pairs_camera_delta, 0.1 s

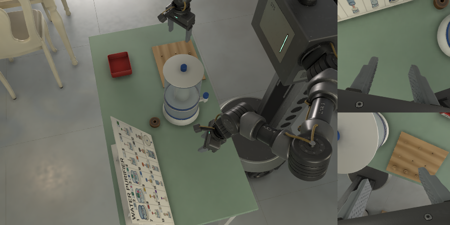R 43 -321 1281, 0 49 87, -76 -57 32, 78. L 134 120 1235, -33 38 86, 26 -84 47, 51. Camera 2077, 0 -49 -87

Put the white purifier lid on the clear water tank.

R: position x=-4 y=-26 z=+18 rotation rx=+0.3 ry=+0.1 rz=+0.0 grip=+1 | L: position x=+0 y=+0 z=+0
